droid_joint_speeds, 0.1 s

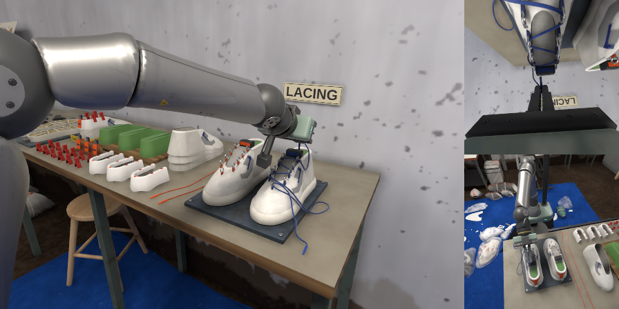R joints 16 13 1 94 43 19 -49, 694 -124 168, 87 0 -50, 0 100 0, 3. Torso joints 283. Base. Camera 69 -349 374, 77 52 -36, 56 -83 0

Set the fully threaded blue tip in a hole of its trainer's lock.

[0.05, 0.04, 0.05, 0.01, 0.08, -0.04, -0.10, 1.00, 0.000, 0.000, 0.000, 0.00]
